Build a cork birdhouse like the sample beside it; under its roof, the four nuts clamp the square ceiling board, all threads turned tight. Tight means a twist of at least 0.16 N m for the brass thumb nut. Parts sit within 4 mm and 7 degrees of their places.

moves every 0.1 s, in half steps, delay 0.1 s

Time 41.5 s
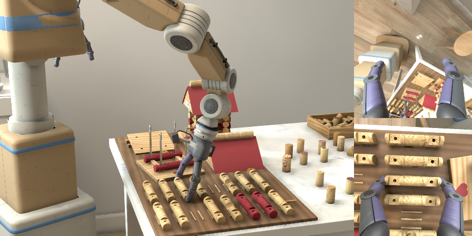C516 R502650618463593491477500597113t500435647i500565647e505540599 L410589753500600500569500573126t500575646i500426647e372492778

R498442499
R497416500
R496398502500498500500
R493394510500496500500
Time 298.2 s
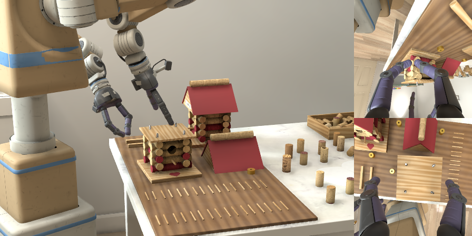C516 R488613665538592513530501405126t500419642i500581643e500520639 L458632684546577456570499571004t500511646i500490646e395564761

Re500502493 Le511516508
Re499502492 Le511516508
Re499504492 Le511514508
R498500499e500506493 Le508510506
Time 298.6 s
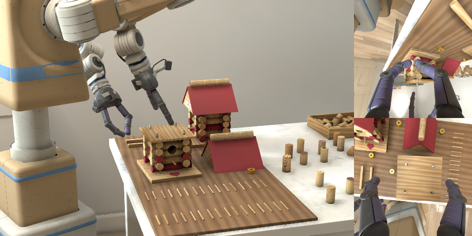C516 R488613665538592513530501405126t500419642i500581643e499521638 L457632684546577456570499571004t500511646i500490646e397567762

Re500504493 L500498497e508508503
Le506506502
hold
hold
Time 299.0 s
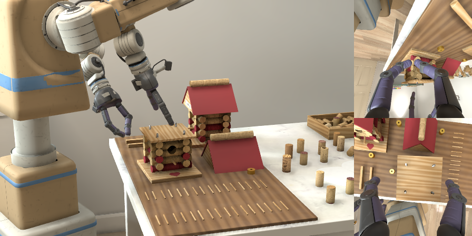C516 R488613665538592513530501405126t500419642i500581643e499521637 L458632684546577455570499571004t500511646i500490646e398569763

hold
L498500499
hold
hold
R506490495502508501500t500507504i500493504 L502502494
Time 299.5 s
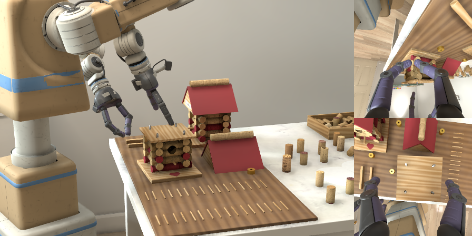C516 R488613665538592512530501404126t500419642i500581643e499521637 L458632684546577455570499571004t500511646i500490646e398569763

R518486493503516502500t500512504i500488504e507480478 L507506490
R536494489506524502500i500488503e506474472 L512512487
R550504487508532503500t500508501i500489501e510476467 L516514482
R555508486509538504500i500488500e514480465 L518516479
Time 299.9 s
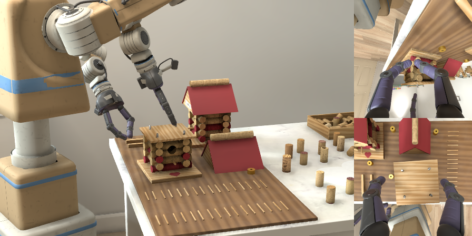C516 R495612664538592509513505401120t500431647i500568647e501516632 L460635682546577455570500571004t500511646i500490646e401571760

R555510486509538504500t500502500i500488500e514488468 L519516482
R555510486508536506500t500508500i500488500 L519516482
R555510486510538507500t500509500i500488500 L517516480
R554512488510538507500t500509499i500488500 L517516480
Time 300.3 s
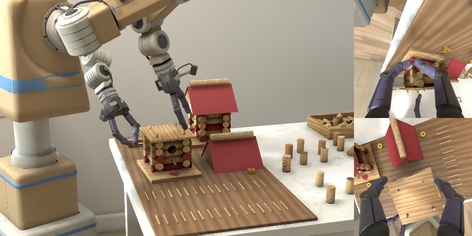C516 R508615661536593505484511402098t500439647i500553647e505516624 L465639678546577455570500571004t500511646i500490646e404574756

R554512488507536508500t500507499i500488500 L517514480
R555510486507536508500t500507500i500488500e523526462 L516514482
R555510486507536508500t500508500i500488500e521528466 L515514484
R555510486508536509500t500509500i500488500 L510514487
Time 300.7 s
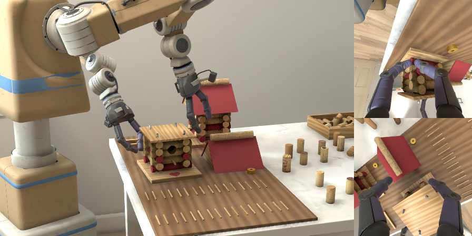C516 R520618658530595500457514411074t500448646i500540647e509521616 L469643674546577455570500571004t500511646i500490646e407576751

R554510488508536509500t500509500i500488500 L505512494
R554510488507536510500t500509500i500488500 L501508496
R554508488506536512500t500509500i500495500 L500506497
R554508488506536512500t500511500i500495500 L498504499
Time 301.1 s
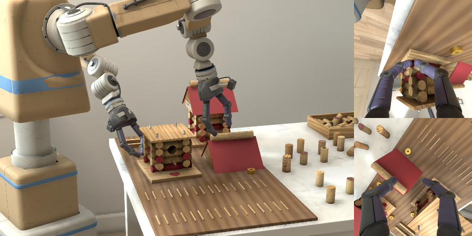C516 R532621656522598498434513426051t500459646i500527647e512525611 L470645673546577455570500571004t500511646i500490646e407577749

R556510489506536512500t500512500 L498504499
R554514488506534512500t500512500 L500504500
R551518488506534512500t500503499i500493498 L500504500
R546526489506534512500t500512496i500480493 L498504499
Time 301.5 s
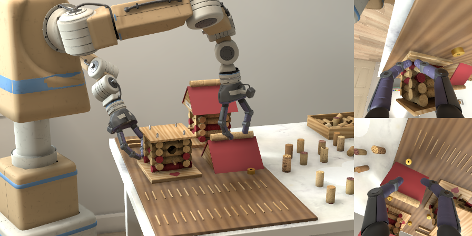C516 R544625653511599498416508447035t500472646i500524646e513531611 L470647673546577455570499571004t500511646i500490646e407578749

R539534492505534514500t500505499i500494499 L498504499
R529542494503532512500t500511498i500489497 L498504499
R520550497504528511500t500497502i500512504 L498504499
R507548498504516505500 L498506499500502500500
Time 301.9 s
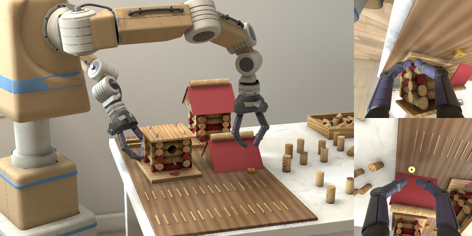C516 R551634652500600500405500468015t500481644i500513644e512542619 L470647672546577455570499571004t500510645i500490646e407579748

R501540498 L498508499t500500501
R498522499 L498508499
R497506498 Lt500498499i500505498
Lt500494498i500510496
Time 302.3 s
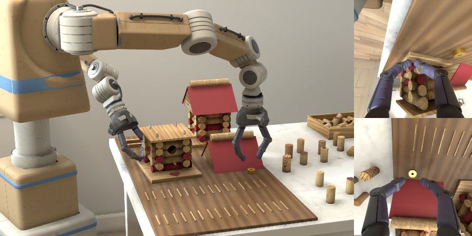C516 R551640652500600500405500470032t500475646i500524647e511547621 L471647672546576455571499571002t500509645i500490646e407579748

Li500511496
Lt500503502i500497502
hold
Lt500504502
